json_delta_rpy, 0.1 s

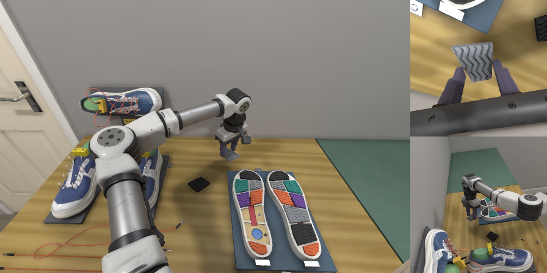R 695 -329 884, 9 1 -100, -22 98 -1, 45. Base. Camera 249 -35 1372, 72 -32 -62, -40 -91 0

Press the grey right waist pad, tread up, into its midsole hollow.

{"arm": {"position": {"x": -23.2, "y": 5.3, "z": 0.5}, "rotation": {"roll": 0.0, "pitch": 0.0, "yaw": 5.4}, "grip": 0.39}}
